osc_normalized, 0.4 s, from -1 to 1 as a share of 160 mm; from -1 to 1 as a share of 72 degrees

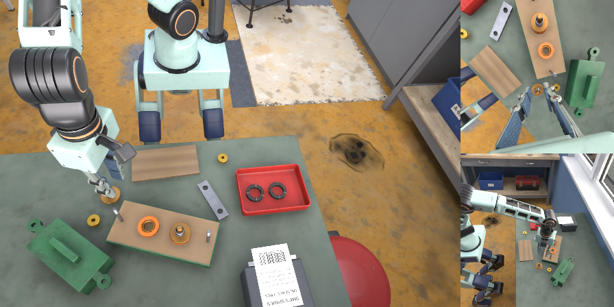R 502 -144 116, 1 1 -100, 94 -34 1, 30. Base. Camera 798 14 660, -53 15 -84, 13 99 9

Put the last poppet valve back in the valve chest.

[-0.113, -0.158, -0.167, 0.000, 0.000, 0.000, 0.56, 0.000, 0.000, 0.000]
